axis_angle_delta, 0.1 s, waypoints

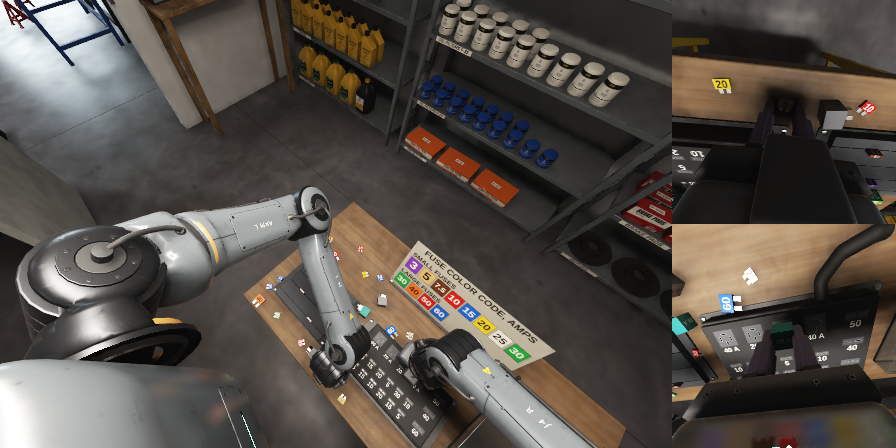R 372 -32 78, 1 1 -100, 19 -98 -1, 27. L 197 80 12, 0 0 -100, -11 99 0, 30. Base. Camera 196 55 894, 27 40 -88, 84 -55 0

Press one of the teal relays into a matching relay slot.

right position: -0.1 0.2 -1.7; rotation: -0.13 0.14 -0.98 0.8; gripper: 0.0
left position: 0.0 0.0 0.1; rotation: -0.28 -0.39 0.88 0.1; gripper: 3.0
base: 0.0 0.0 0.0
